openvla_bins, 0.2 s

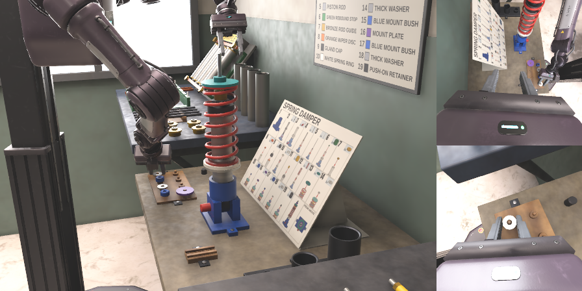R -202 83 1498, 2 56 83, 100 -3 0, 30. L 42 -296 1418, 10 95 -30, -99 7 -12, 47. Base. Camera 575, -3 -95 -31

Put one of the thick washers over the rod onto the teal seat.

128 124 127 128 128 128 44 128 128 128 128 128 128 108 128 128 128
